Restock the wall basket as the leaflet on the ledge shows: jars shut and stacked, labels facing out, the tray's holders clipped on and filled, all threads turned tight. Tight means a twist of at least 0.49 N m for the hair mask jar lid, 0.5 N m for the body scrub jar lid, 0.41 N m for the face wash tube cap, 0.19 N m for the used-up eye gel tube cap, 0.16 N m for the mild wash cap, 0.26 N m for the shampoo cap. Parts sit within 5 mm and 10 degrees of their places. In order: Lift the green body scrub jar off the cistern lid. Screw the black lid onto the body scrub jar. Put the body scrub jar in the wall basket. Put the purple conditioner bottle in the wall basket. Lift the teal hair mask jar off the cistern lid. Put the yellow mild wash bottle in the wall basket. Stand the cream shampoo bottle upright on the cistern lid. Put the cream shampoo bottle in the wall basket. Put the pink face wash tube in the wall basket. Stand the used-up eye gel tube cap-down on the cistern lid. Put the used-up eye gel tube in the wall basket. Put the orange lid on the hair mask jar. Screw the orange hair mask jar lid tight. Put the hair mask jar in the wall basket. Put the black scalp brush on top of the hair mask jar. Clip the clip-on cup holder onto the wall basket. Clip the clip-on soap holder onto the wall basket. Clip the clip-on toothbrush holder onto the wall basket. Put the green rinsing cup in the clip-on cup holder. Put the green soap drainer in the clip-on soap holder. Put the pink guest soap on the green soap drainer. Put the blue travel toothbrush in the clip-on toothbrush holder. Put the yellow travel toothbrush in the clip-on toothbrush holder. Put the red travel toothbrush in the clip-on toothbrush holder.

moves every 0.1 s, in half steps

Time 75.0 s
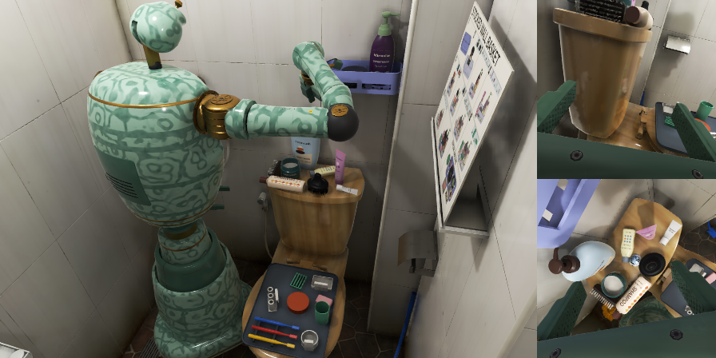C536 R530644547521594527549514414094e534609462 L435743558599500488488500401106e345687537

R438604528489518516500
R439602530488518513500
R440602535488518511500
R442602535490518507500
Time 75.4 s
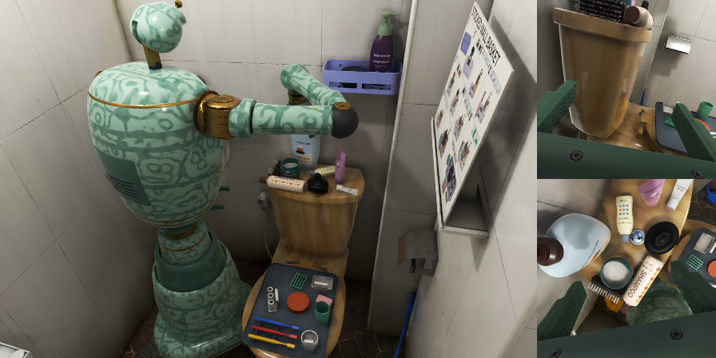C536 R517667553515598516535510407094e537615476 L435743558599500488488500401106e345687537

R444600536490518505500
R444600536490520505500
R448596535489520503500
R453586532489520501500
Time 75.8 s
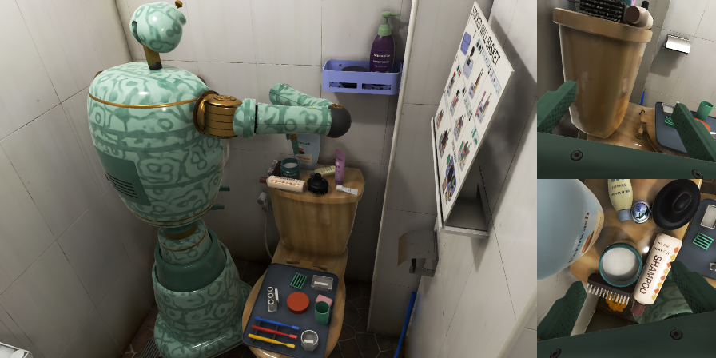C536 R505688561514599505521502402094e536625494 L435743558599500488488500401106e345687537

R464564525494514500500
R477542516496510501500
R490520507
hold
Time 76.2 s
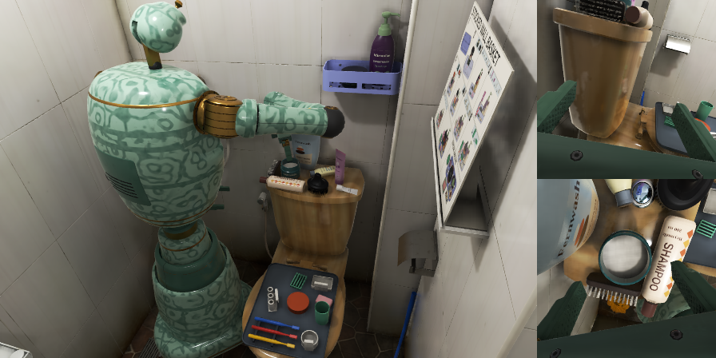C536 R501696564514599501514499401094e533631503 L435743558599500488488500401106e345687537

hold
hold
R504514501
R506530502
R508540502
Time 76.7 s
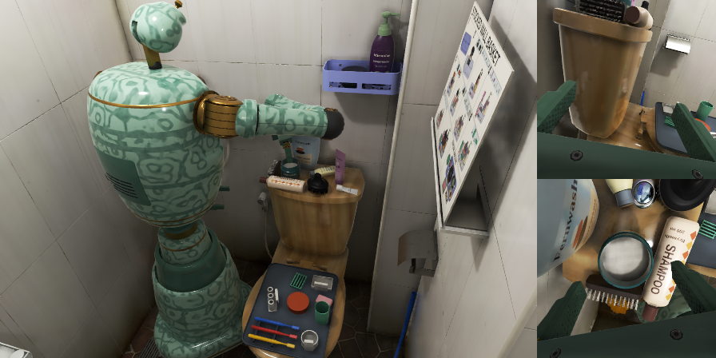C536 R501698564513599502514500401094e533633502 L435743558599500488488500401106e345687537

R508544502
R506544502
R506540502502498499500
R504532501
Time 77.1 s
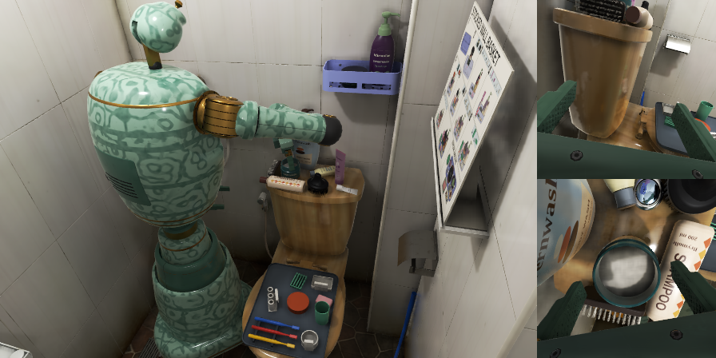C536 R503709565514599502515500401094e531638502 L435743558599500488488500401106e345687537

R502524499
R502514501
hold
hold
